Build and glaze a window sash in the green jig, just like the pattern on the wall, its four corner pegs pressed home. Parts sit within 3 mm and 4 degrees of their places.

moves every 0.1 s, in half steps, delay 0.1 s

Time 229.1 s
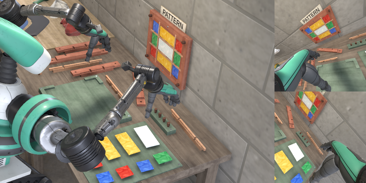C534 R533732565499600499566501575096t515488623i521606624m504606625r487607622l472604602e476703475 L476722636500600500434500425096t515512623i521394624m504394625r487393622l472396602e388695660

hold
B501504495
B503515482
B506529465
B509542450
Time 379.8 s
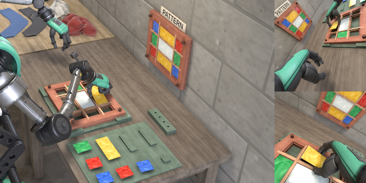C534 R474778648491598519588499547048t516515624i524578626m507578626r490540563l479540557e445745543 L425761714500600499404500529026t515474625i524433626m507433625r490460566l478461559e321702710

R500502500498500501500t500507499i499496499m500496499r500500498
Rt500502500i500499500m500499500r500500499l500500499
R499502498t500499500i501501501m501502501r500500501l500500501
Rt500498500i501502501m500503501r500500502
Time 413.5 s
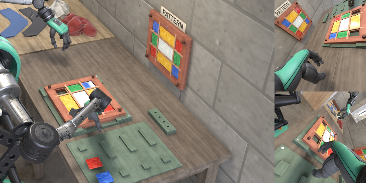C534 R476774590517598510455499589064t515507625i524586625m506586626r490541565l478539560e443717494 L425761714500600499404500529026t515474625i524433626m507433625r490460566l478461559e321702710

R517498390492504517500
R517500390491502515500
R517504390493502514500
R517510394493504514500
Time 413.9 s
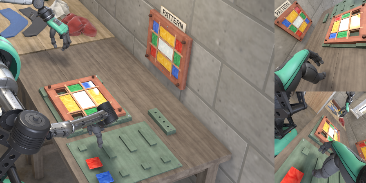C534 R479774567507600505457498590064t515507625i524586625m506586626r490540566l478539560e439700485 L425761714500600499404500529026t515474625i524433626m507433625r490460566l478461559e321702710

R513528416494504511500
R506540445495502509500
R501530473
R500512491
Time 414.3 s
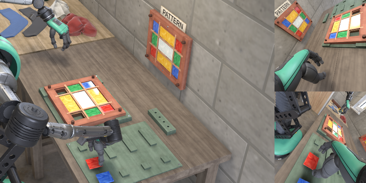C534 R481780551499600502459498591064t515507625i524586625m506586626r490540566l478539560e438692484 L425761714500600499404500529026t515474625i524433626m507433625r490460566l478461559e321702710

hold
hold
R500516500i500497500m500497500
R500530500t500506500i500495500m500495500
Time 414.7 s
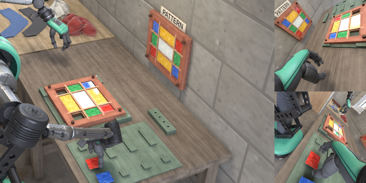C534 R481781551499600501459498591064t515507625i524586625m506586626r490540566l478539560e438693484 L425761714500600499404500529026t515474625i524433626m507433625r490460566l478461559e321702710

R500524500498500501500t500510500i500495500m500495500
R500508500i500495500m500495500
Rt500502500i500495500m500495500
Ri500499500m500499500
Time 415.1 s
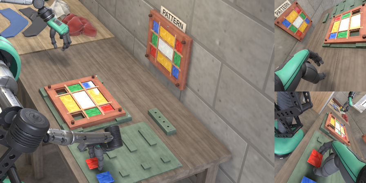C534 R481785551499600501459499591050t515516625i524580625m506580626r490540566l478539560e438697484 L425761714500600499404500529026t515474625i524433626m507433625r490460566l478461559e321702710

Rt500509499i500495500m500495499r500500499l501500499
Rt501521496i499490499m500490498r500500497l501500497
Rt502529493i499486498m500486496
R500496500t502521495i499490498m500490497r500500497l501500497
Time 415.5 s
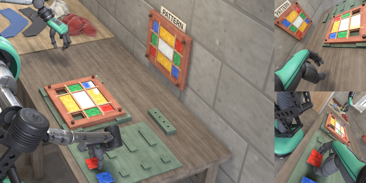C534 R481785551499600501459499591045t515517625i524577626m506578625r490540564l479539558e438697484 L425761714500600499404500529026t515474625i524433626m507433625r490460566l478461559e321702710

R499482503t501514497i499493499m500493498r500500497l501501497
R495464509502500499500t500509499i500495499m500495499
R487448530503500497500t500506499i500497499m500497499r500500497l500500498
R475442553504498494500t500504500i500498500m500498500r500501497l500500498
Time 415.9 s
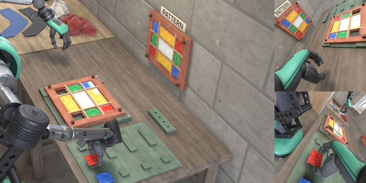C534 R480780552499600501459499591046t515517624i524577625m506578625r490540561l479540555e438694484 L425761714500600499404500529026t515474625i524433626m507433625r490460566l478461559e321702710

R465454574503498492500t500503500i500499500m500499500r500501498l500501498
R458470588505498491500r500502499l500501499
R455486596507498490500r500501500l500500501
R456494598506498489500t501507499i500496500m500496499l500500501
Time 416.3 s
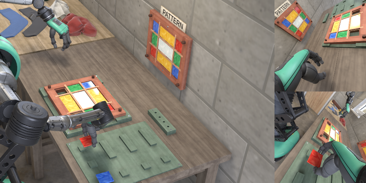C534 R473772569505600504458499591047t515516625i524578625m506578625r490541558l479541553e438691484 L425761714500600499404500529026t515474625i524433626m507433625r490460566l478461559e321702710

R456498598506498489500m500495499
R455500596506498489500r500501500l500500499e510582528
R455500596508498488500
R453498597508498488500t500506500m500497500
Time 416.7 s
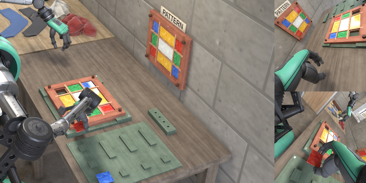C534 R464772589514599508456499590046t515516624i524577626m507577625r490542559l478541553e440708488 L425761714500600499404500529026t515474625i524433626m507433625r490460566l478461559e321702710

R453498597506498489500t500505500i499498500l501500501
R455500596506498489500t500504500m500498500r500499501
R456500598506498489500r500499502l500500502
R455500596506498489500t500503499i500499499r500499502l500500502
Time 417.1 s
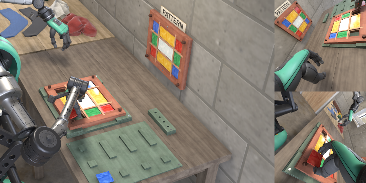C534 R455772610522597512455499589047t515515625i523577626m507577626r490542559l479540554e442726500 L425761714500600499404500529026t515474625i524433626m507433625r490460566l478461559e321702710

R455500596506498489500m500499500r500499502l500499502
R455500596509498490500t500502500i500499500r500499502l501499502
R453500597509498490500t500506500i500498500m499498499
R455500596506498489500t500510499i500495500m499495499r499501499l500501499
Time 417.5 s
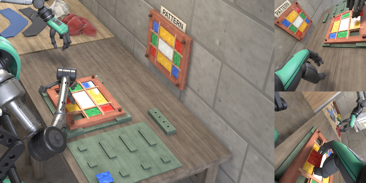C534 R446772631529594517454499589048t515515624i524578625m507578626r491540562l479539556e444739519 L425761714500600499404500529026t515474625i524433626m507433625r490460566l478461559e321702710

R456500594506498489500t501511499r499500497l500501498
R458502588506498489500t500509499r500500497
R467512569505498491500t500507499i500497499m500496499r500501497l500501498
R478522545505498496500t500505499m500497499r500501499
